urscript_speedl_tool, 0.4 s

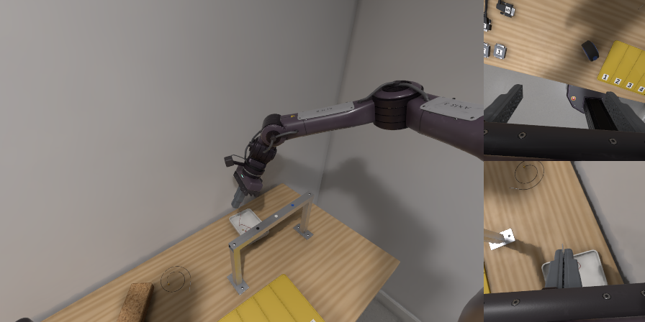R -41 516 530, -44 89 -16, -34 1 94, 0. L -217 327 30, 0 100 0, 68 0 73, 110. Base. Camera 671, -2 55 84, 100 4 0

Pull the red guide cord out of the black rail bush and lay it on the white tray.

speedl(in_tool([-0.122, -0.043, 0.074, 0.00, 0.00, 0.00]), a=5) # right
rq_move(255) # right
speedl(in_tool([0.000, 0.001, 0.000, 0.00, 0.00, 0.00]), a=5) # left
rq_move(0) # left
set_base([0.000, 0.000, 0.000])
